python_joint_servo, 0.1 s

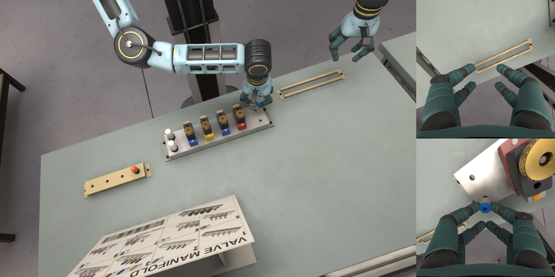R joints 57 -1 -81 70 -116 85 10, 406 91 74, -12 8 -99, -51 -86 0, 13, tips 19 -15 131, 19 15 131, -19 8 128, -19 -7 128. L joints 96 79 -110 112 -95 76 -83, 414 360 171, 0 0 -100, -45 -89 0, 35, tips 18 26 131, 19 -26 131, -19 -26 131, -19 26 131. Torso joints 842. Base. Camera 834 -110 763, -45 1 -89, 29 95 -14
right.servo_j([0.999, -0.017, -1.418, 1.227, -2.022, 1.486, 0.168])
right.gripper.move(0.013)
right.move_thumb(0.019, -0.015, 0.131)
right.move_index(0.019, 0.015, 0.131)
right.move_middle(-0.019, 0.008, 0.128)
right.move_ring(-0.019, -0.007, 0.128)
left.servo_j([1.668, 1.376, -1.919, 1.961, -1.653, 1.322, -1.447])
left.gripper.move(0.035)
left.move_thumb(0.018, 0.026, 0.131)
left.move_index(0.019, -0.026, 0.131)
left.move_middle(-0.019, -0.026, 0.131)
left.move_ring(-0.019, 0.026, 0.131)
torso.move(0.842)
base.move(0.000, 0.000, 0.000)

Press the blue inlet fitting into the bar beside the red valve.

right.servo_j([0.998, -0.020, -1.420, 1.217, -2.024, 1.482, 0.163])
right.gripper.move(0.000)
right.move_thumb(0.019, -0.009, 0.129)
right.move_index(0.019, 0.005, 0.127)
right.move_middle(-0.019, 0.007, 0.128)
left.move_ring(-0.019, 0.025, 0.131)
